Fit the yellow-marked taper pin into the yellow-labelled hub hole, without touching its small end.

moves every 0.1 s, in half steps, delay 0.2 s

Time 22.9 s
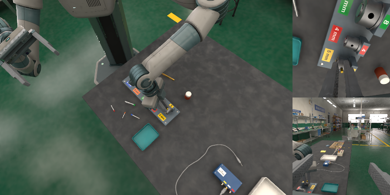C565 R403602330576507436435514425128e318674386 L506681319533594488534500594013e545593380

L490428504e497460503
L486406506500500500540
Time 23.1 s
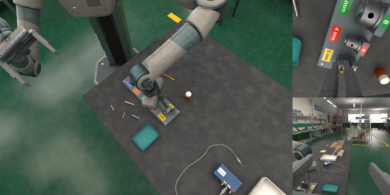C565 R403602330576507436435514425128e318674386 L506681319533594488534500594013e546593381

L482398510500500500540
L482400510500500500540
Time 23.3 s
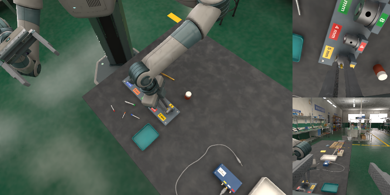C565 R403602330576507436435514425128e318674386 L505674319533594488534500594015e546588381

L482412510
L484428507
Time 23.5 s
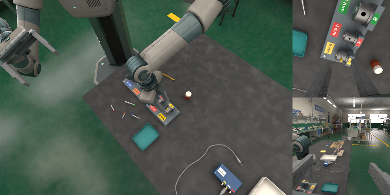C565 R402602330576507436435514425128e318674386 L504668319533594488534500594053e546586382

L489452506
hold
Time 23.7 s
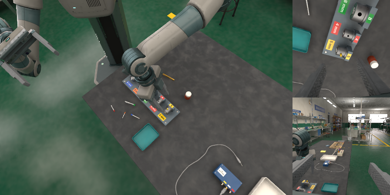C565 R402602330576507436435514425128e318674386 L503660320532594488534500594071e546583382

hold
hold
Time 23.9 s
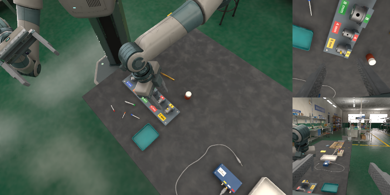C565 R402602330576507436435514425128e318674386 L502655321532594488534500594071e545580382

hold
hold
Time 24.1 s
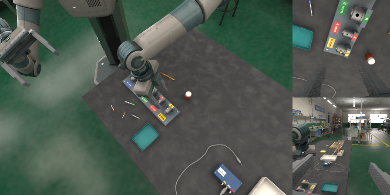C565 R403602330576507436435514425128e318674386 L502654321532594488534500594071e545580382

hold
hold
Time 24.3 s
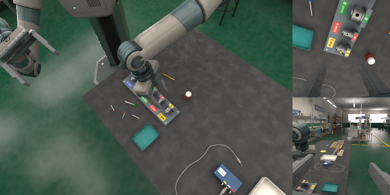C565 R403602330576507436435514425128e318674386 L502654321532594488534500594071e545580382

hold
hold
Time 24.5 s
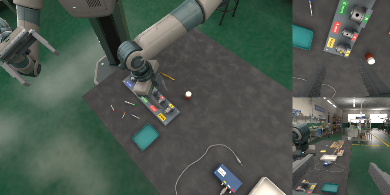C565 R403602330576507436435514425128e318674386 L502654321533594488534500594071e545580382

hold
L497498503
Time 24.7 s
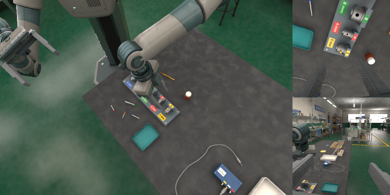C565 R403602330576507436435514425128e318674386 L502654321533594488534500594071e545580382

done
